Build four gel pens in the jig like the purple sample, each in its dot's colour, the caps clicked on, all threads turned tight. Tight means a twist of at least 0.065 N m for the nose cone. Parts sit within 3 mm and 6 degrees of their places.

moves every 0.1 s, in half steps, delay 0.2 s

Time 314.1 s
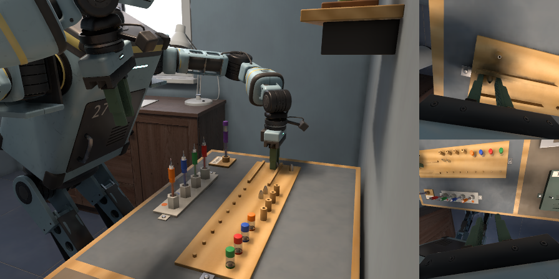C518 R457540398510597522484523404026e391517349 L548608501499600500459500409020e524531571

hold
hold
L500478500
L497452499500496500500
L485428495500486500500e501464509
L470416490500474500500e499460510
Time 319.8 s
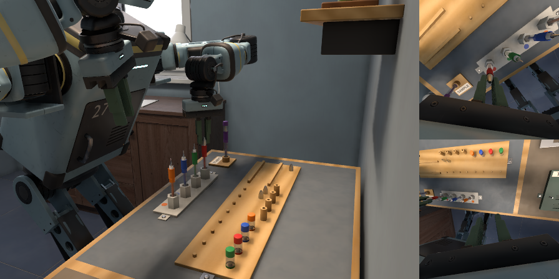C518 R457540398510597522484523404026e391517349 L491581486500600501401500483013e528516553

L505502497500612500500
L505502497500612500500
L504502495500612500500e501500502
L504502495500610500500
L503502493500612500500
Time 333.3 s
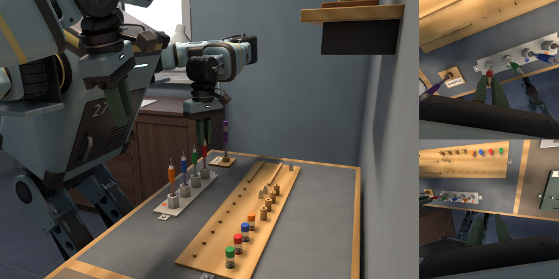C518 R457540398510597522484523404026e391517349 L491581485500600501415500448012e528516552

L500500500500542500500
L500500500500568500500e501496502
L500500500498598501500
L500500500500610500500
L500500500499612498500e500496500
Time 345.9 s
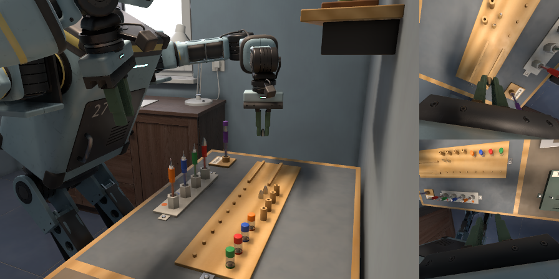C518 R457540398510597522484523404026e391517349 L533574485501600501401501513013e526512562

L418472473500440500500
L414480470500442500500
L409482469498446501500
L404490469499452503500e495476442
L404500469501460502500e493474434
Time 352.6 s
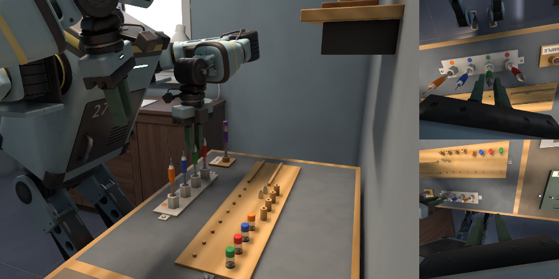C518 R457540398509597522484523404026e391517349 L485581470500600500563500578021e526513533

L500500500500386500500
L500500500500388500500
L499500498500388500500e500492500
L500500500500388500500
L500500500500386500500
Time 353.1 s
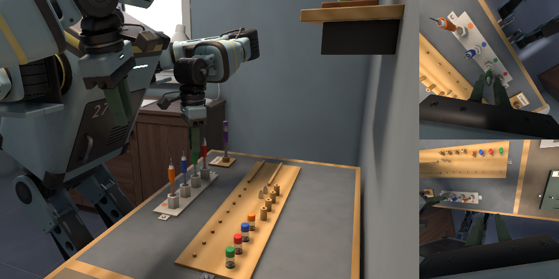C518 R457540398510597522484523404026e391517349 L485581470500600501462499592021e526512533

L500502500501386502500e500498500
L500500500500388500500
L500498500500386500500
L500498500500386500500e500496500
L500500500500388500500
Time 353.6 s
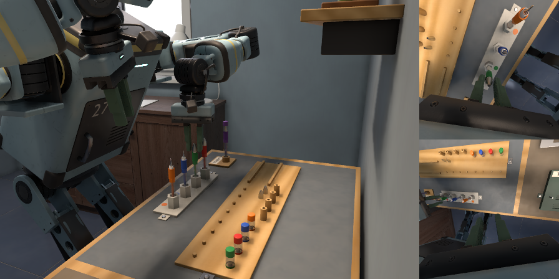C518 R457540398509597522484523404026e391517349 L485581470500600501401500511021e526510533

L500500500500388500500e499490503
Re498492501 L500498500500388500500
L500500500500386500500e500496500
L498504501500386500500
L502496499499388498500e499486503
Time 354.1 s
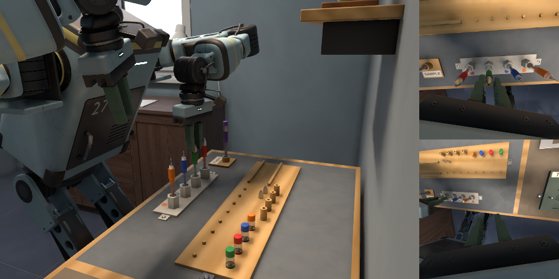C518 R457539398510597522484523404026e391516349 L485580469500600501444501417021e526508532

L500500500500390500500
L500500500500410500500
L500502500500436500500
L500500500500466500500
hold
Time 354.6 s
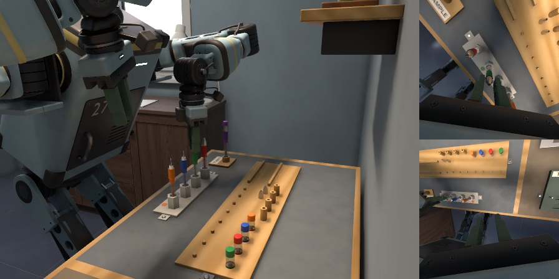C518 R457540398510597522484523404026e391516349 L485581470500600501539501408021e525508532

hold
L500500500500524500480e500496500
L500500500500552500500
L500500500500580500500
L500498500500602500500e501502502
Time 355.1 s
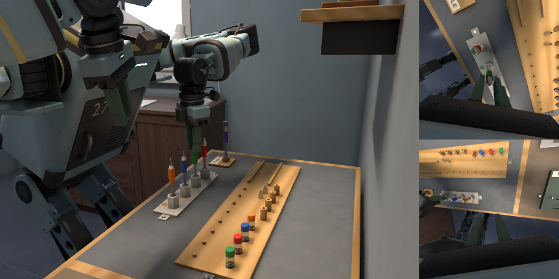C518 R457540398510597522484523404026e391517349 L485581470500600501547501412020e525508532

L500500500500610500500
L500500500500612500500e501502502
L500500500500612500500
L500500500500608500500
L500500500500582500500e501504502
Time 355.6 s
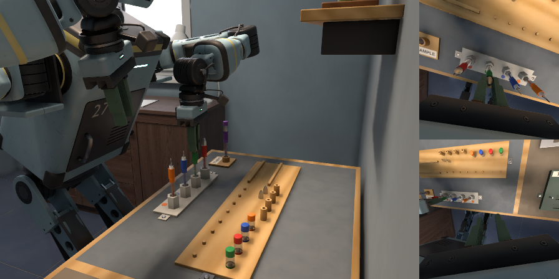C518 R457540398509597522484523404026e391517349 L485581470500600501457501410013e526509532

L500500500500552500500
L499500498501540502500
L499500498501538502500
L500500500498538501500e498494501
L500500500498542501500
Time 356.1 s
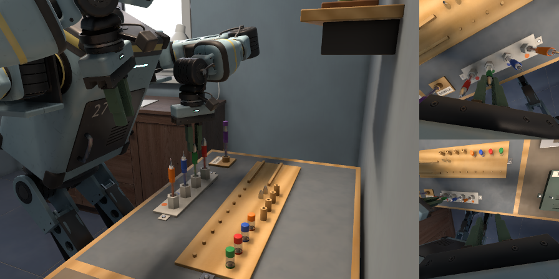C518 R457540398510597522484523404026e391517349 L485581470500600501409501459013e526510533

L500500500500568500500
L500500500500596500500
L500500500500610500500
L500500500500608500500e501500502
L500500500500580500500
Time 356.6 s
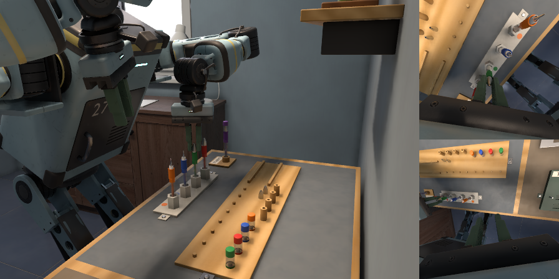C518 R457540398509597522484523404026e391517349 L485581470500600501401500517013e526510533

L499500498500552500500
L499500498500540500500
L500500500500538500500
L500500500500538500500
L500500500500542500500
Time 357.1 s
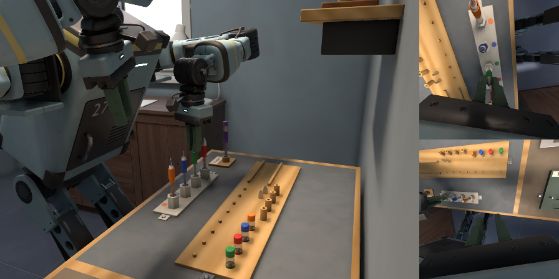C518 R457540398510597522484523404026e391517349 L485581470500600501435499576013e526511533

L500500500500568500500e501498502
L500500500498596501500
L500500500500610500500
L500500500500612500500e500500500
L500500500500614500500
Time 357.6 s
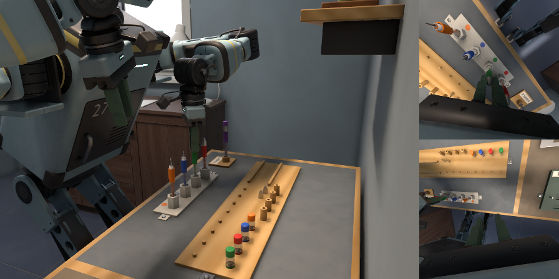C518 R457540398509597522484523404026e391517349 L485581470500600501489499599013e526511533

L500500500500614500500
L500500500500612500500e500500500
L500500500500606500500
L500500500500582500500
L500500500500554500500
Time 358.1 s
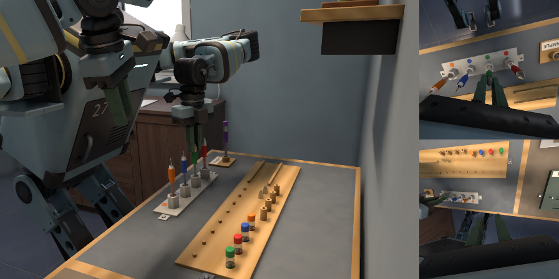C518 R457540398509597522484523404026e391517349 L485581470500600501582499557013e526512533

L500500500500540500500
L500500500500538500500
L500500500500536500500e500498500
L500500500500538500500
L500500500500546500500
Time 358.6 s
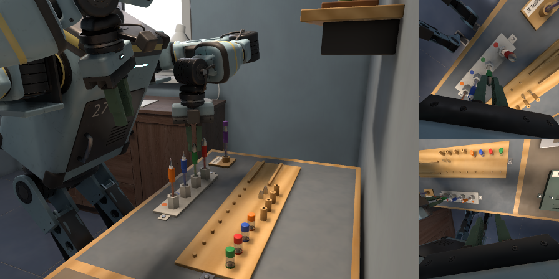C518 R457540398510597522484523404026e391517349 L485581470500600501600500504013e526513533

L500500500500544500510
L500500500500508500508
L500500500500462500500e499496498
L500500500500422500500
L500500500500398500500e499496498
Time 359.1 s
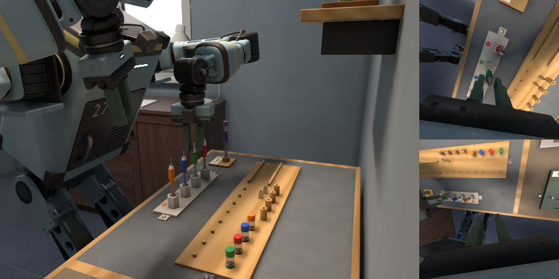C518 R457540398510597522484523404026e391517349 L485581470500600501597500475022e526513533

L500500500500388500500
L500500500500386500500e499496498
L500500500500388500500
L500500500500388500500e499496498
L500500500500388500500
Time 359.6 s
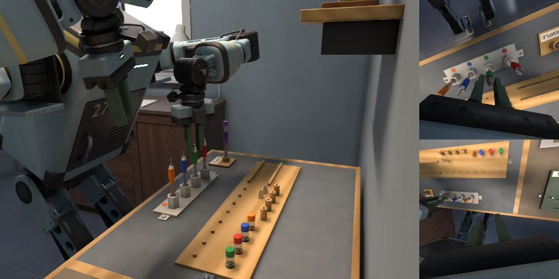C518 R457540398510597522484523404026e391517349 L485581470500600501579499562021e526512533

L500500500500386500500e499496498
L500500500500386500500
L498500501500388500500e499496498
L498500501500388500500
L500500500500386500500e499496498
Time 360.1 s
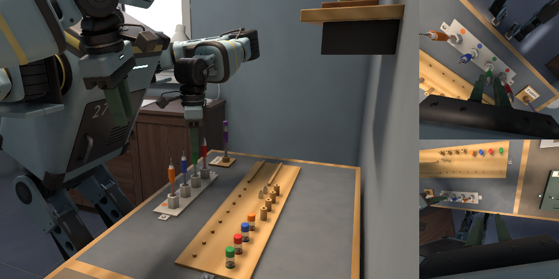C518 R457540398509597522484523404026e391517349 L485581470500600501483499599021e526512533

L500500500500386500500
L500500500500386500500e497494499
Re496492500 L500500500500386500500
L500502500500388500500e500494500
L498504501501388502500
